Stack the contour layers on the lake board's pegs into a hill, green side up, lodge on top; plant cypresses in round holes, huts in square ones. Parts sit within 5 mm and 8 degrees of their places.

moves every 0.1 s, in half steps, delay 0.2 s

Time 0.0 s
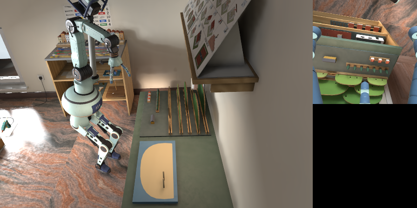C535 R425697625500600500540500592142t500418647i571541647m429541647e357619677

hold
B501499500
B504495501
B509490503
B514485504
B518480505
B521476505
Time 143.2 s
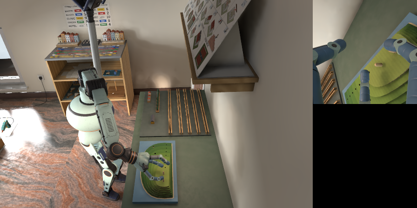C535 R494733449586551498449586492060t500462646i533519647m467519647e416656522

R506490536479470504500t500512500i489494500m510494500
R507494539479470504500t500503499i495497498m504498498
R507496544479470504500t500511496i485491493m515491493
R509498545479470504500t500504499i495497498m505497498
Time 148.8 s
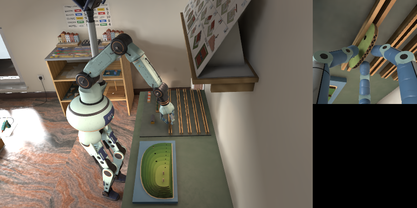C535 R511752560521598499598479496024t500480647i517510647m482510646e447623580

Rt500505500i495497500m504498500
hold
Rt500505500i495497500m504498500
Rt500505500i495497500m504497500
Rt500505500i495497500m504497500
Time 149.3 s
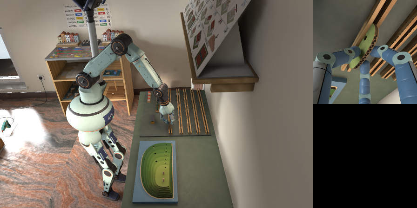C535 R511752560521598499598479496017t500484647i514508647m485509647e447623580

Rt500501500i495497500m504497500
Ri494496499m505497500
Ri493496499m505497500
Ri494496499m506497499
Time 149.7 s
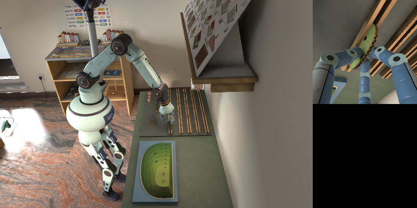C535 R511752560521598499598479496010t500485648i509506648m489506647e447623580

Rm506496499
Rt500508496i492494494m508495495
Rt500518491i479487484m520488485
Rt500527483i469482471m529483472
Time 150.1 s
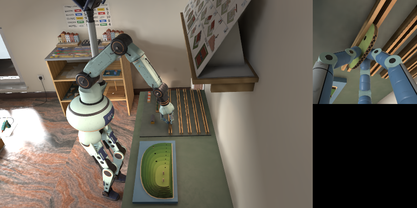C535 R511752560521598499598479496005t500484648i506505648m492505648e447623580

Rt500529482i468481469m531482471
hold
hold
R500492500t500527483
R500482500
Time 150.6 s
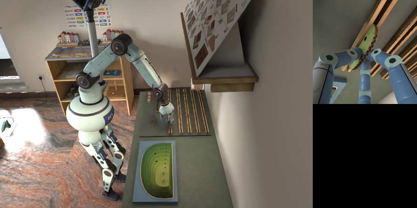C535 R511752560521598499598479496001t500487646i505504647m495504646e447623580

R498474499499500495500
R496472500499500490500
R490476501503500483500
R485482498505504480500
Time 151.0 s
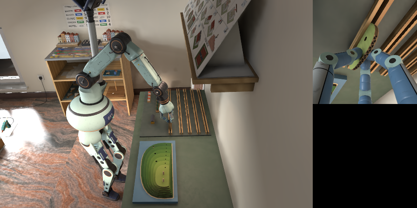C535 R511749559522597499597478496001t500487646i505504647m495504646e445621581

R480484491510512483500
R480480486516518489500
R482478480522522494500
R484476476526524499500
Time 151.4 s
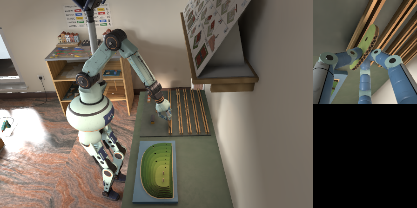C535 R508744559535594501593466491001t500487646i504504646m495504646e439615580

R487476471528524500500
R489476468528524500500
R488476465528524500500
R489478463528524500500
